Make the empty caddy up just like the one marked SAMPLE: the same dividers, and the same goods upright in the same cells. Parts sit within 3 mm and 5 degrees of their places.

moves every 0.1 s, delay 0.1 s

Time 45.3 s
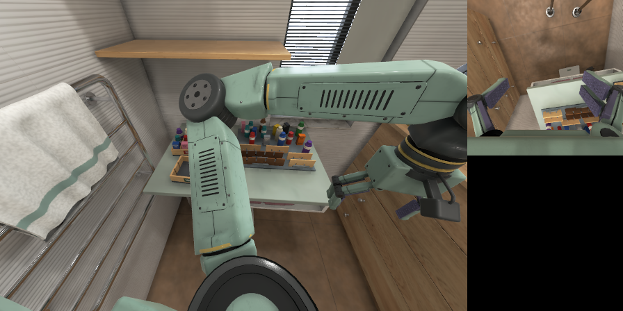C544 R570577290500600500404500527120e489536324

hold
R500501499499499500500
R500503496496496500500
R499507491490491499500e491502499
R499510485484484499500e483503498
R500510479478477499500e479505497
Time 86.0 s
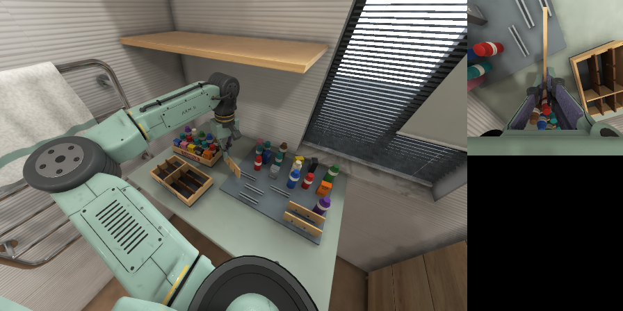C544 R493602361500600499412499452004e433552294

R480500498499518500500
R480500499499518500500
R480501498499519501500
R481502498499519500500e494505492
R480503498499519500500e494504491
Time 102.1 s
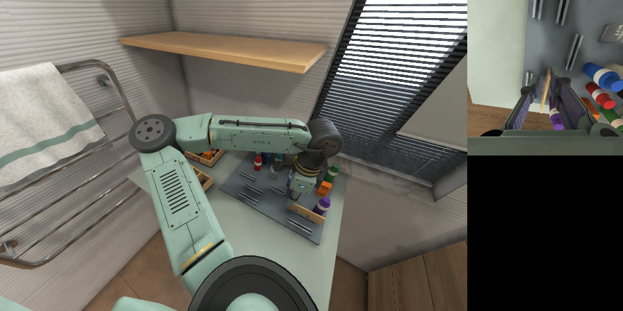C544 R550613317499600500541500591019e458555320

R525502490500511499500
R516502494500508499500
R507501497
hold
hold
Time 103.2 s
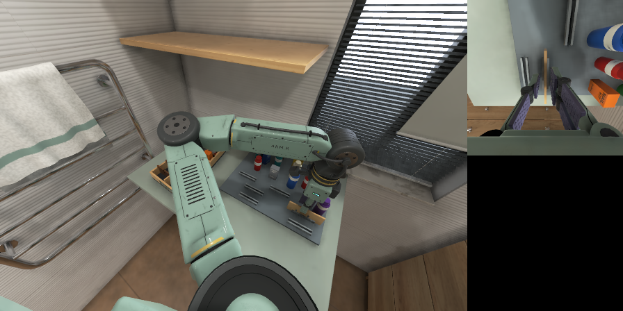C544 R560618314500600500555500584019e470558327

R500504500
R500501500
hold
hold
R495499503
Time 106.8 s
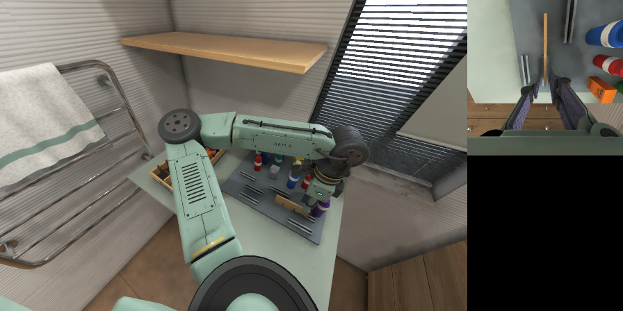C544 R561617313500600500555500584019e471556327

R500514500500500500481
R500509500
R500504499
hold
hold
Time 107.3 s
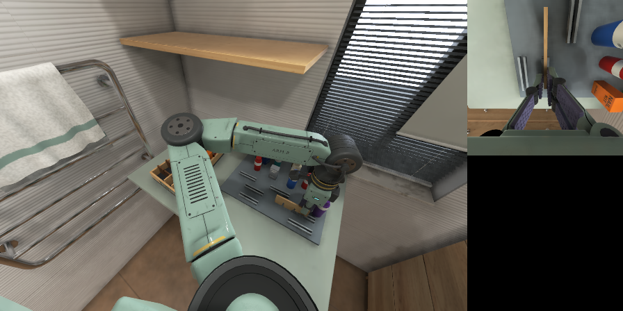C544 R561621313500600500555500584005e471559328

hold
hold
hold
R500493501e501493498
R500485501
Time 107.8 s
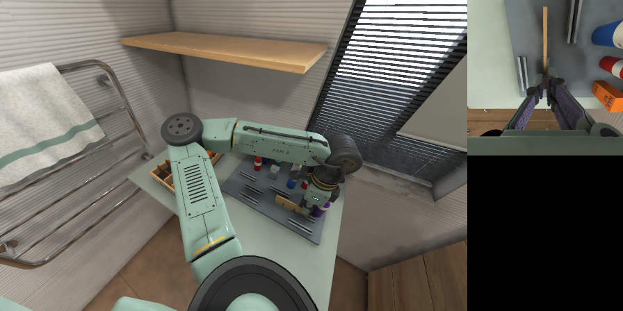C544 R561620313500600500555500584004e471557327

R497474501500499500500
R492467503500497500500
R481472509500493501500e481488487
R470480514499490501500e471492482
R461491518499487501500e462500478
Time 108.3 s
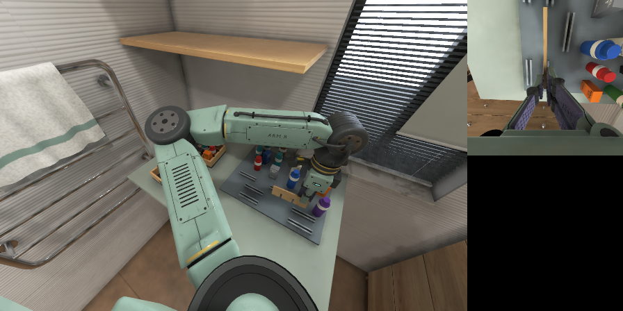C544 R553606317500600500547500588004e463552321

R455497521499484501500e458504474
R453500522499483501500e460506472
R452500523500482501500e462505470
R453501522500483502500e466504470
R452501522500483502500e471504470
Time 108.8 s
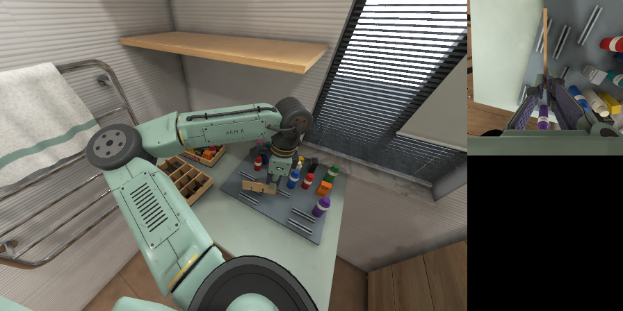C544 R530606328500600499519501598004e445555309

R453500522500483501500e475504471
R452500522500483501500e478504472
R453500522500483502500e482502475
R452500523500483502500e485502477
R453500523500483502500e487501479
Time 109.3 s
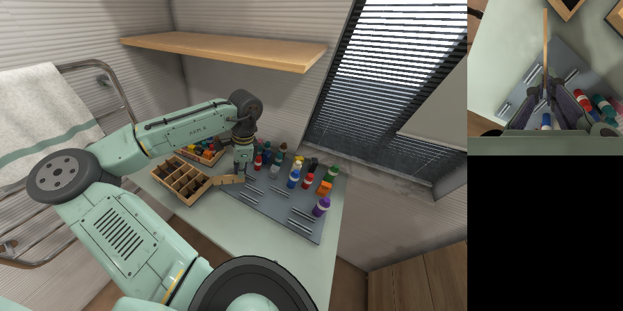C544 R502605341498600497484502599004e429557291

R452500522500483502500e490501482
R452500522500483502500e491501484
R452500523500483501500e493501487
R453500523500483501500e496499491
R453500523500483502500e497499493
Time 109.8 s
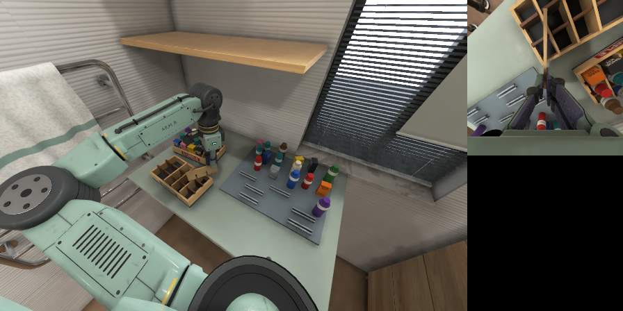C544 R478606352498600496457503590004e425558284

R452500522501483503500e499498496
R452500522501483502500e500498499
R452500523501483502500e501499502
R454500522500484502500e503499506
R460500520500485502500e504499508
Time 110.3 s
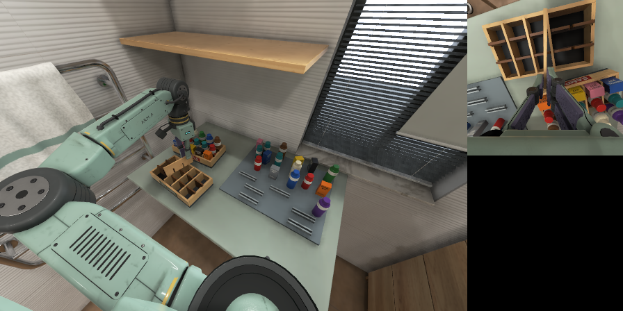C544 R450606365497600494428502570004e425558283

R467500517501488502500e504499509
R478503511501492502500
R489505507501496501500
R497504503
R500501501
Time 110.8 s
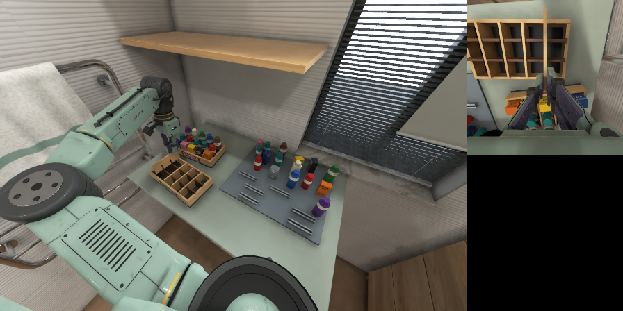C544 R439607370496600494419500559004e426559286

hold
hold
R501505500
R502510500
R501513500
R500511500
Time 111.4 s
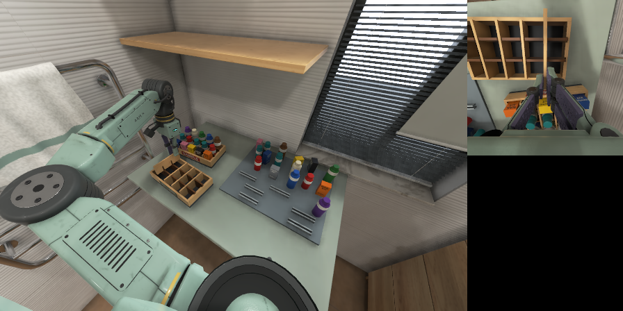C544 R439610371496600495420500560004e426561286

R501508501
R502504502
R501503502503500498500
R500504500506500496500
R500509500505500496500
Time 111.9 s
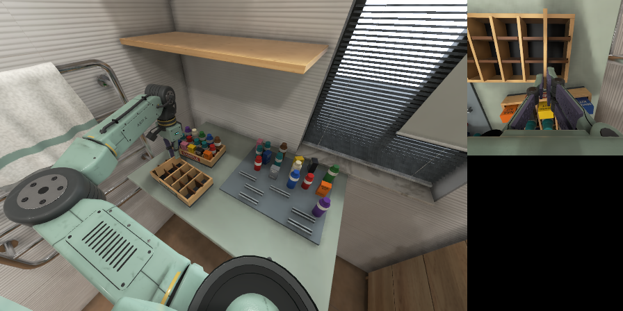C544 R439613371496600495419500559004e425562285

R501513500e496507493
R501515501501500499500e498504497
R501514501
R501509501
hold
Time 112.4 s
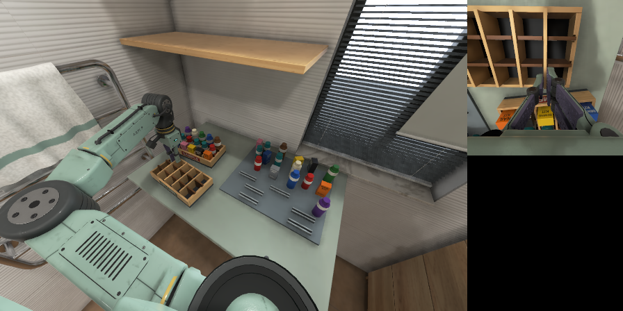C544 R439620370499600499420500559004e423566282

hold
hold
R500501500501500499510
hold
hold
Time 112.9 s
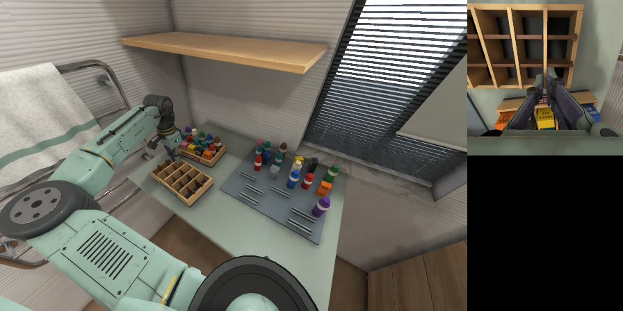C544 R439620370500600500420500560006e423566282

hold
hold
hold
R500496500
R500490500
R502480499
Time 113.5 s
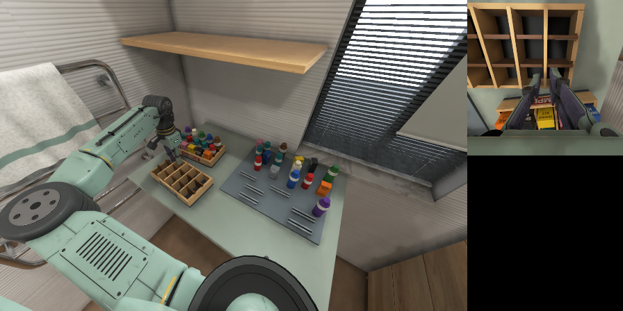C544 R439619370500600500420500559016e423566281

R505470498
R513468495500500500519
R525476490e503483499
R536486486e502486497
R543494483e501493498
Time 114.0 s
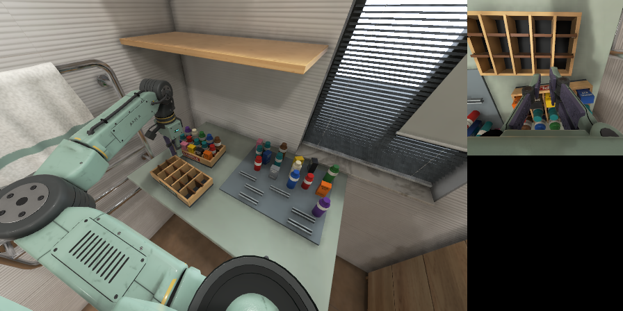C544 R445606368500600501420500559016e424560281

R547499481e501496500
R548500481e501496500
R548500481e503495504
R549501480e504495506
R549501480e506495510
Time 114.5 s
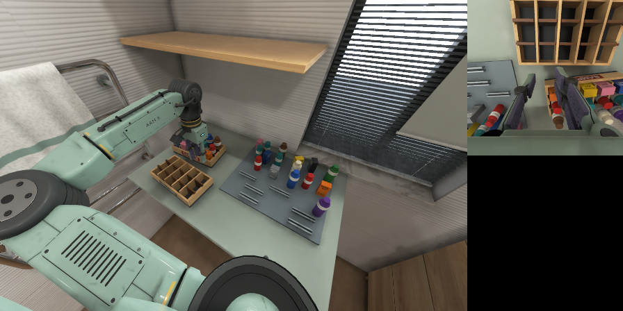C544 R470604358499600501419499559035e424556280

R548500481e508494513
R549500481e510493515
R549500481e511493517
R548500481e513492519
R547499482e516491521
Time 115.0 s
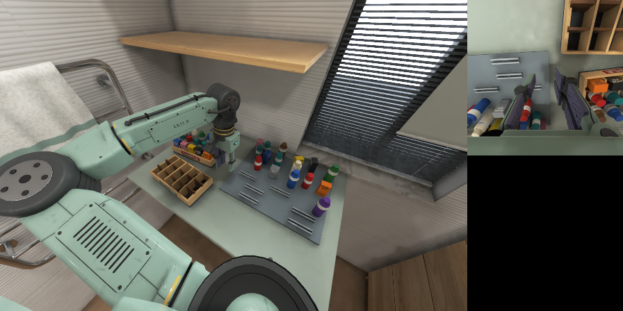C544 R499604346499600501419499559035e430551289

R549499481e519490523
R549499481e521489524
R547499481e524492526
R547498481e525505532
R549498480e529506534
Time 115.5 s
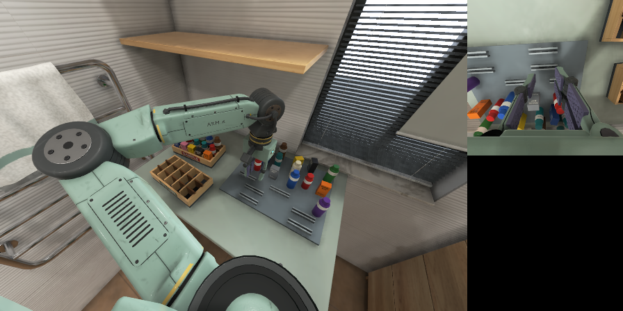C544 R522604337499600500419499559035e440546300

R548499481e533496529
R547499481e536499530
R548498481e540506532
R547499482
R548499481
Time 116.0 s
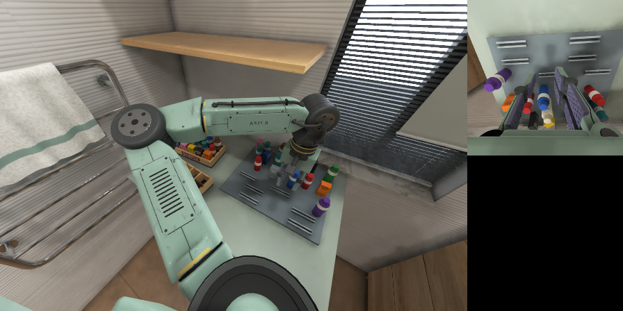C544 R551603325499600500420499559035e463547320

R548499481e547506525
R544499482e545510522
R536500486e538502513
R525500490e526497506
R514500494
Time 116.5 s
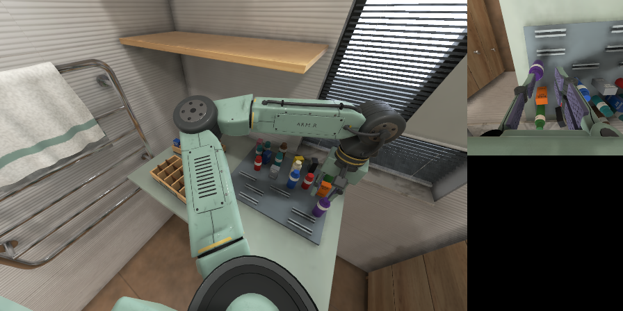C544 R573603316499600500420499559035e485548329

hold
R501500500
hold
hold
R499506501
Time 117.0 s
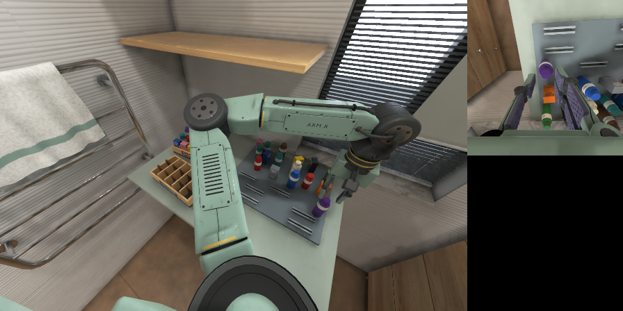C544 R576603315500600500420500559035e487548329

R499513501
R500516500
R500515500500500500478
R500510500
R500504500
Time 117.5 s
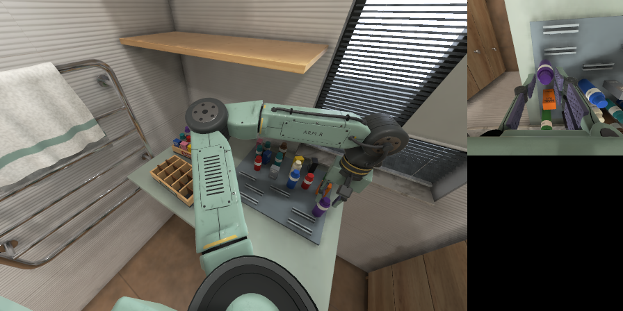C544 R575610315500600500419500559029e486551330

R500501500
hold
hold
hold
hold
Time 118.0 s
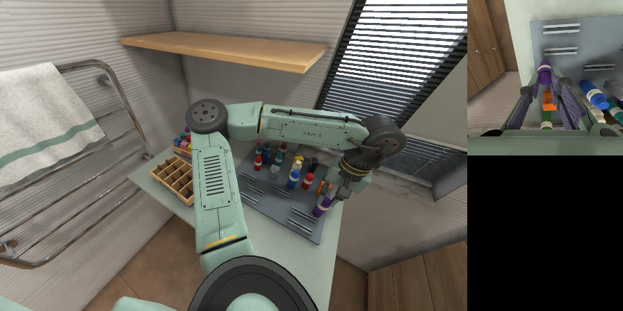C544 R575610315500600500420500559020e486551330

R500493500
R499486501
R492480503e492489494
R483480506
R471485511
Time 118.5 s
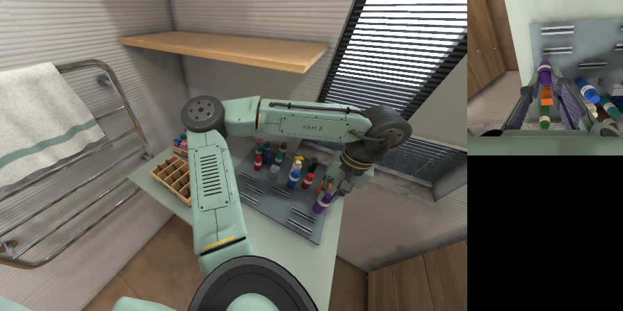C544 R572602316500600500419500559020e482548328

R460493516
R454496519e455508484
R451496520e454507480
R451496520e457509479
R451497520e459512478
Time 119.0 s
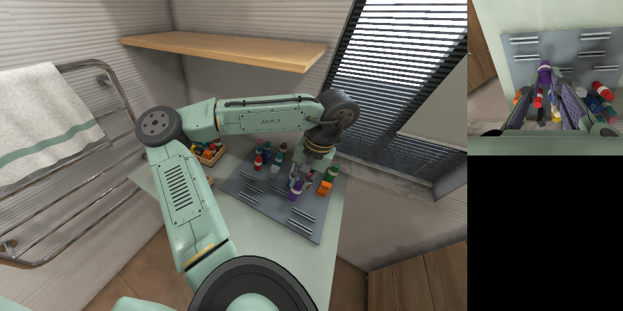C544 R547599327501600500419501559020e458553319

R452498519e464512477
R451498519e465501470
R451498520e467493466
R452497520e472499470
R451498520e475504472
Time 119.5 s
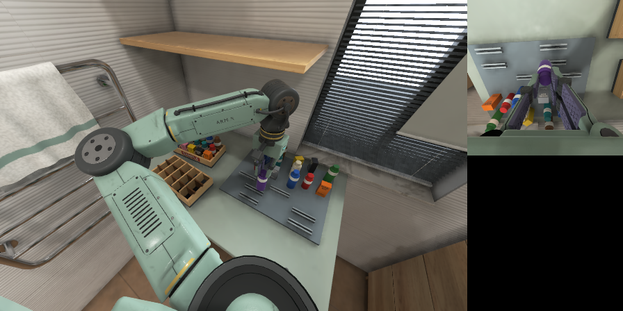C544 R521598337501600500420500559020e439555303

R451498520e479494469
R451497520e482492470
R451495519e485499476
R452496519e487503480
R451496520e491491478
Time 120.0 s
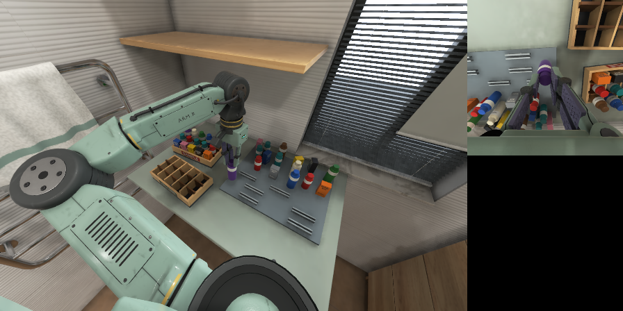C544 R494597348501600500420501559020e429555289

R450495520e493490480
R451494520e494497486
R452496520e495504492
R451496520e497503495
R451497520e498503498
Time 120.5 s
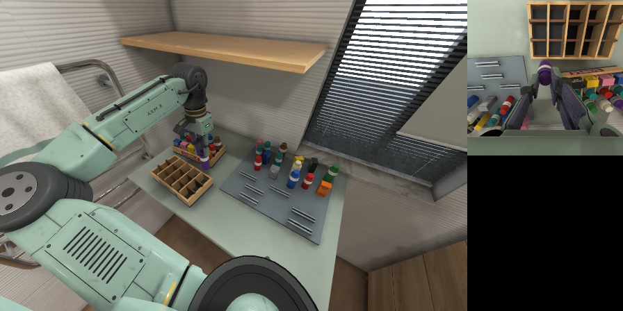C544 R467594359501600500420501559020e426554282

R452498520e499503500
R452499520e501502504
R453499520e502502506
R457500518e503502508
R462502516e504501510
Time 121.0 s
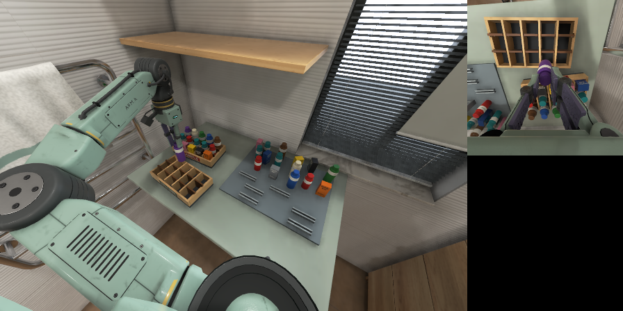C544 R441593369501600500420501559020e426555284

R475504511
R487506507
R496504503
hold
hold
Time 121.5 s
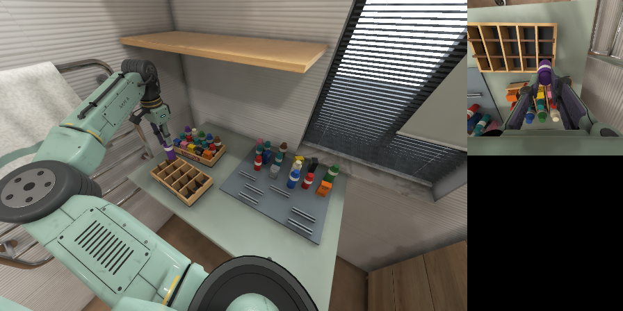C544 R434595373500600500420500559020e426556285

R501507501
R502514502
R501522502
R501526500
R500523499
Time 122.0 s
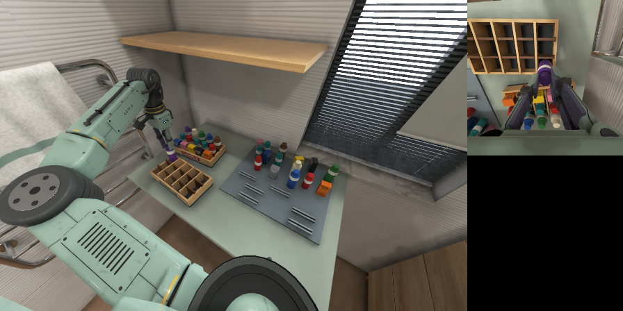C544 R434602373500600500420500559020e426560285

R500517500e498506500
R500509501
hold
hold
R500500500500500500510
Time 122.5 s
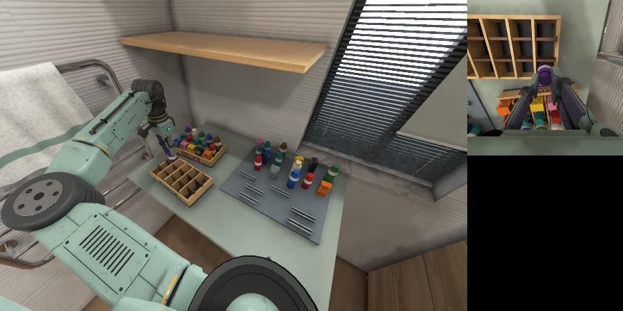C544 R434609373500600500420500559020e425563285

hold
hold
hold
R500498500
R500493500
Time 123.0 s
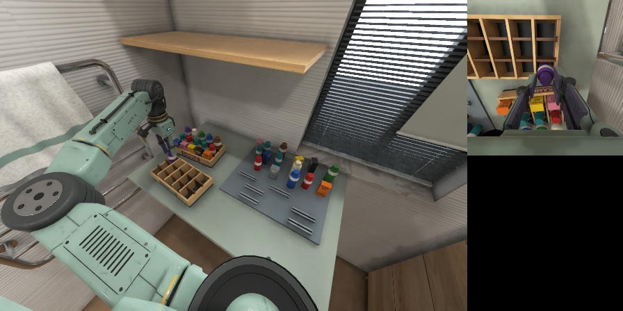C544 R434608373500600500420500559030e425563285

R501486500
R503478501
R508474502
R519482506500499500500e508486510
R531493509
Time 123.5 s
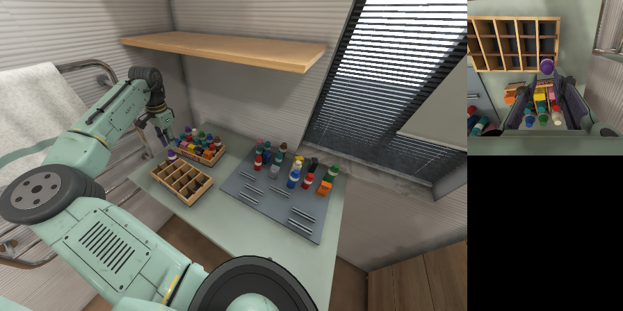C544 R437599374500600500419500559030e426560286

R543499513500498500500
R548502514500497500500
R550504515e515498523
R549504515500498500500e517497524
R551504515500498500500e519499525
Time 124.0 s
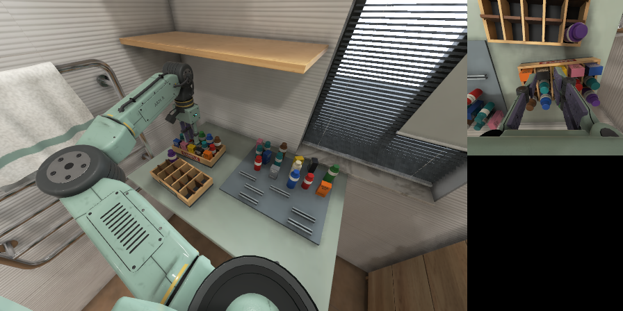C544 R461599381500600500417500556030e432557296

R552504515500497500500e521501526
R551504515e523499525
R549503515500498499500e525498525
R550503515500498499500
R551504516501498500500
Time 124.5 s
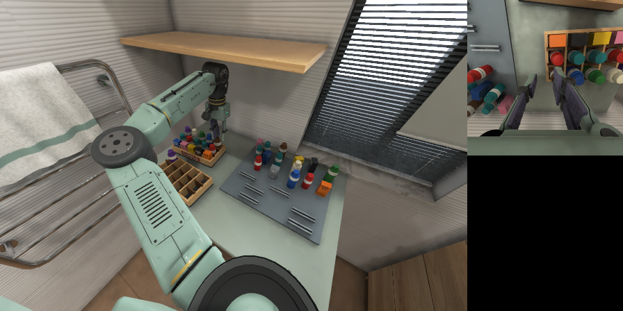C544 R488601389500600499415500552030e445556310

R551505515501498500500
R550504515500497500500e534499523
R550503515500497500500e537498522
R550503515501498500500e538500520
R548503515501498500500e539502518
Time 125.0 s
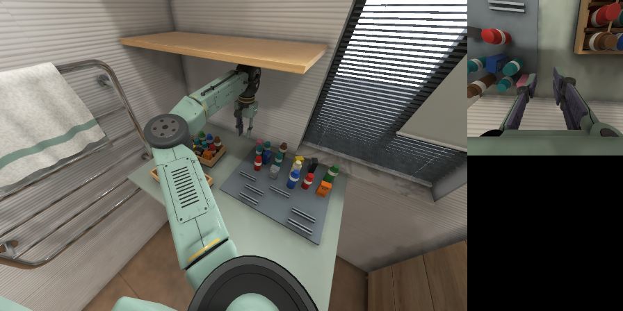C544 R519603398500600499412500548030e468557326

R544502513501498500500e538501516
R534502510
R520502506
R509501503501499499500
hold
